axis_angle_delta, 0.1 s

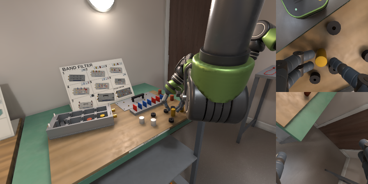R 395 -222 185, 67 -7 -74, 63 -48 62, 126, tips 0 -75 146, 12 74 147, -12 74 147. L 444 38 56, 0 0 -100, 46 89 0, 26, tips 0 22 145, 12 -21 147, -12 -21 146. Base. Camera -43 417 404, 86 -34 -38, -39 -92 -6

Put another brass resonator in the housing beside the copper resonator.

right position: 0.0 0.0 0.0; index: 0.0 0.0 0.0; middle: 0.0 0.0 0.0
left position: 0.0 0.0 0.0; gripper: 1.8; thumb: 0.0 -0.5 0.0; index: 0.0 0.5 0.0; middle: 0.0 0.5 0.0
base: 0.0 0.0 0.0
